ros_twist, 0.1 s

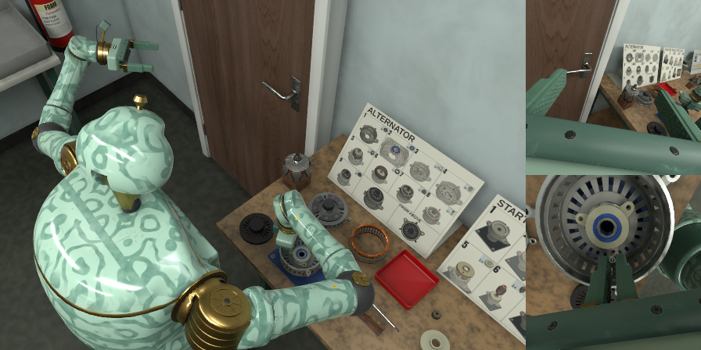R 380 -62 93, 1 -1 -100, -86 -51 -1, 8. L 383 566 408, 77 -62 -15, -61 -78 12, 110. Base. Camera -71 -521 1283, 38 47 -80, 76 -65 -3

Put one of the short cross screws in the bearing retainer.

right_twist: {linear: {x: -0.003, y: 0.000, z: -0.007}, angular: {x: 0.00, y: 0.00, z: 0.00}}
right_gripper: {position: 0.000}
left_twist: {linear: {x: 0.000, y: 0.000, z: 0.000}, angular: {x: 0.00, y: 0.00, z: 0.00}}
left_gripper: {position: 0.110}
cmd_vel: {linear: {x: 0.000, y: 0.000}, angular: {z: 0.00}}
